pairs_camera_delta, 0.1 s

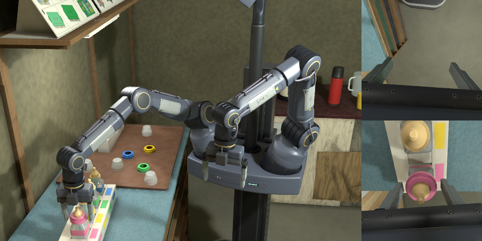R -344 324 1376, 1 91 42, 100 1 -4, 72. L 137 188 1296, 2 91 41, 93 14 -34, 110. Base. Camera 988, -1 -91 -41

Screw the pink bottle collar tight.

R: position x=+0 y=-1 z=+0 rotation rx=-0.3 ry=-24.1 rz=-11.0 | base forward=+0 left=+0 turn_left=+0.0
